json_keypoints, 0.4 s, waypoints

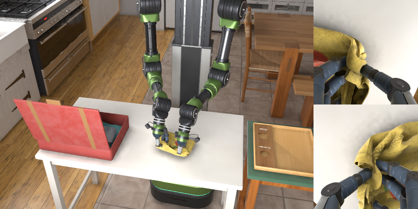R 511 -53 47, -7 12 -99, -97 24 9, 2, tips 0 2 142, 12 23 144, -12 20 147. L 541 50 45, -6 -12 -99, 100 -4 -6, 5, tips 0 -2 142, 12 -27 145, -12 -21 146. Base. Camera 1835 266 1232, -80 -21 -56, -24 97 -1
{"right": {"points": [518.8, -67.2, 165.5, 521.7, -55.6, 45.5, 500.2, -50.2, 47.6], "thumb": [0.0, 2.0, 141.6], "index": [11.5, 22.8, 144.2], "middle": [-11.5, 20.0, 146.6]}, "left": {"points": [548.1, 63.8, 164.3, 553.1, 49.4, 44.6, 528.2, 50.3, 46.1], "thumb": [0.0, -2.1, 141.6], "index": [11.5, -26.9, 145.4], "middle": [-11.5, -21.4, 146.4]}, "base": [0.0, 0.0, 0.000]}

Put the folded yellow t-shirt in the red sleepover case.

{"right": {"points": [502.5, -65.6, 199.2, 508.0, -52.8, 79.6, 488.5, -48.4, 80.8], "thumb": [0.0, 23.0, 126.6], "index": [11.5, 7.2, 138.9], "middle": [-11.5, -7.6, 134.7]}, "left": {"points": [528.0, 68.1, 197.4, 534.5, 52.6, 78.1, 514.5, 52.9, 78.7], "thumb": [0.0, -23.4, 126.8], "index": [11.5, -8.4, 139.8], "middle": [-11.5, 4.5, 136.4]}, "base": [0.1, 0.0, 0.000]}
